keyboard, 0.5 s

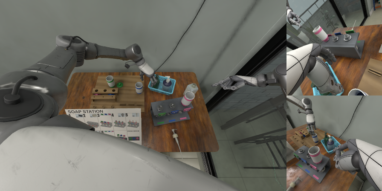R 451 546 355, -48 82 -32, -43 10 90, 0, tips 27 85 103, 30 114 134, 5 43 70, -11 40 63. L 27 655 519, 1 100 0, -86 1 51, 68, tips 12 -9 134, 26 -93 135, 7 -93 136, -11 -43 71. Base. Head 22 58. Camera 847, 0 85 53, 100 0 0

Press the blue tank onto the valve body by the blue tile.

L> a56 f35 w31 q2
